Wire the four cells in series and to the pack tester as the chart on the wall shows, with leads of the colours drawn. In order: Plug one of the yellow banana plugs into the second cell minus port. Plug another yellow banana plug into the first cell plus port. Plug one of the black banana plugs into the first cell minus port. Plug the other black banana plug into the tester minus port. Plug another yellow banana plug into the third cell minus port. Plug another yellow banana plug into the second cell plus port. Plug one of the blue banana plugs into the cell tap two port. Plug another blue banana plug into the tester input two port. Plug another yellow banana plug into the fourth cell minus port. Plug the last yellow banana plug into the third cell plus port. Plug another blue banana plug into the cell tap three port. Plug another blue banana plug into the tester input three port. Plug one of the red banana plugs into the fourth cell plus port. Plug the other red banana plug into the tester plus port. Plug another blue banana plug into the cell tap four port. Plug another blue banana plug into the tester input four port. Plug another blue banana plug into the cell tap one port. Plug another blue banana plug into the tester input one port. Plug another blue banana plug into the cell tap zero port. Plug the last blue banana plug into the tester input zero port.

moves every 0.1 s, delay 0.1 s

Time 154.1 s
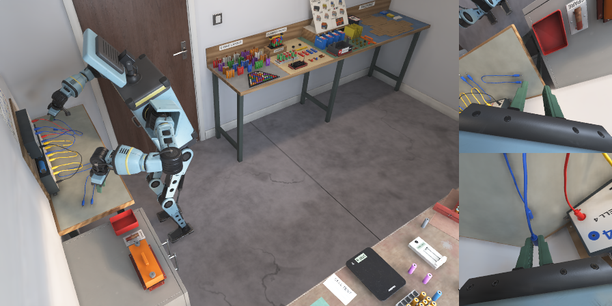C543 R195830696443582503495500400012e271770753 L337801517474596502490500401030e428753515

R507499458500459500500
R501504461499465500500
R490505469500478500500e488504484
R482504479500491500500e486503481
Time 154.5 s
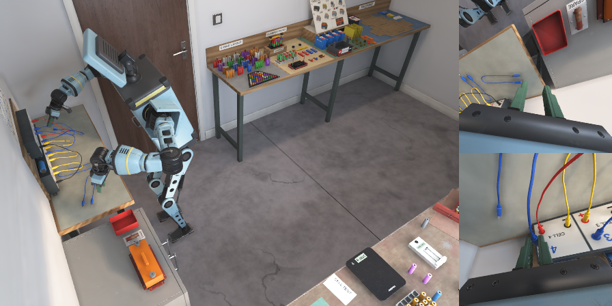C543 R197830679451582472549500413012e272769754 L337801517474596502490500401030e428753515

R486502490
hold
hold
hold
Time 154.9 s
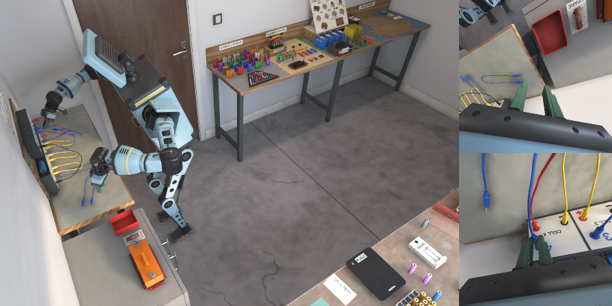C543 R192830675452582471552500414012e268770749 L337801517474596502490500401030e428753515

hold
hold
R497502497500499500500
R494502495
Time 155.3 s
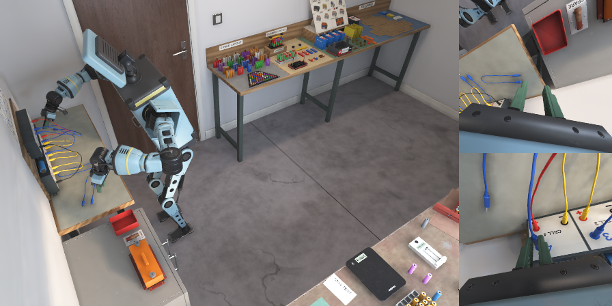C543 R192830675452582471552500415012e268770749 L336801517474596502490500401030e428753515

R494502495
R495502497500500501500
R497502498
R497501498
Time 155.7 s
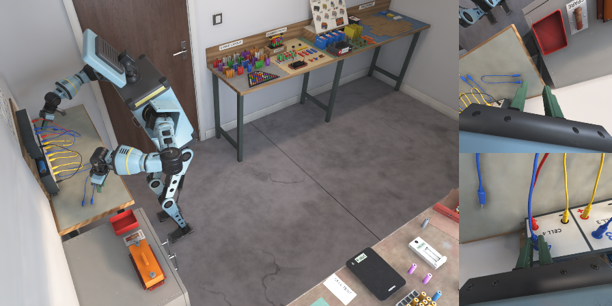C543 R190831673451582470553500415012e266771746 L336801517474596502490500401030e428753515

R496500498
R495500497
R491500494
R487500492499500501500
